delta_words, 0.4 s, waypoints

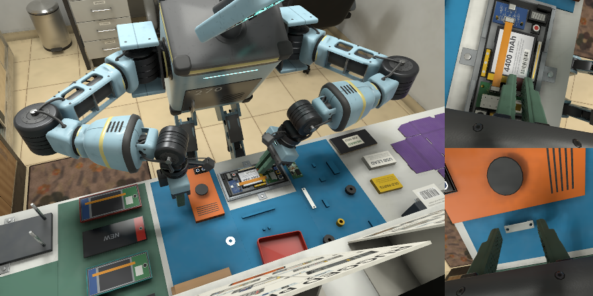R -94 740 445, 0 100 1, 32 1 -95, 48. L 146 738 541, -43 89 -13, -32 -1 95, 9. Base. Camera 770, 3 77 64, 100 -4 0

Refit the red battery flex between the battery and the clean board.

L right 0 open 15 B500500500
